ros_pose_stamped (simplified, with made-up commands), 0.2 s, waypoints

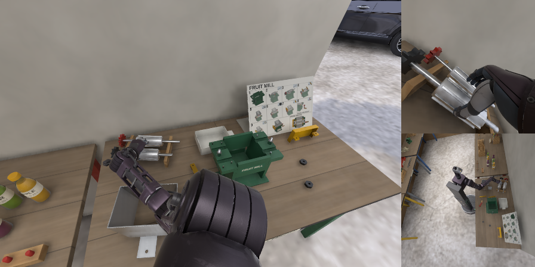R 473 -503 85, 9 -37 -93, 21 -90 38, 64, tips 13 1 104, 18 78 105, 3 78 105, -10 78 102, -24 79 90. Base. Head -76 44. Camera 71 -82 685, 18 -70 -69, -97 -25 0
pose: {position: {x: 0.4732, y: -0.5032, z: 0.0849}, orientation: {x: 0.975, y: 0.111, z: 0.024, w: 0.192}}
gripper: {position: 0.0638}
thumb: {thumb_x: 0.0127, thumb_y: 0.0012, thumb_z: 0.1043}
index: {index_x: 0.0177, index_y: 0.0776, index_z: 0.1055}
middle: {middle_x: 0.0034, middle_y: 0.0775, middle_z: 0.1053}
ring: {ring_x: -0.0104, ring_y: 0.0781, ring_z: 0.1022}
little: {little_x: -0.0236, little_y: 0.0792, little_z: 0.0902}
base: {forward: 0.0000, left: 0.0000, turn_left: 0.000}
head: {pan: -1.321, tilt: 0.762}

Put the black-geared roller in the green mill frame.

pose: {position: {x: 0.4775, y: -0.5091, z: 0.0645}, orientation: {x: 0.975, y: 0.111, z: 0.024, w: 0.191}}
gripper: {position: 0.0643}
thumb: {thumb_x: 0.0128, thumb_y: 0.0011, thumb_z: 0.1039}
index: {index_x: 0.0177, index_y: 0.0777, index_z: 0.1054}
middle: {middle_x: 0.0034, middle_y: 0.0777, middle_z: 0.1054}
ring: {ring_x: -0.0105, ring_y: 0.0787, ring_z: 0.1023}
little: {little_x: -0.0236, little_y: 0.0792, little_z: 0.0903}
base: {forward: -0.0001, left: -0.0001, turn_left: 0.000}
